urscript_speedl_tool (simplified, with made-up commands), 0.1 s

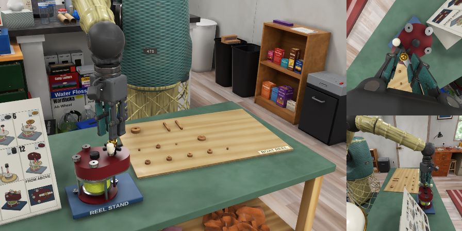R -154 424 823, 0 100 0, -81 0 59, 28. Camera 631, 1 42 91, 100 -2 0

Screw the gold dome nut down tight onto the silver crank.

speedl(in_tool([0.001, -0.001, -0.003, 0.00, 0.00, -2.01]), a=5)
rq_move(191)
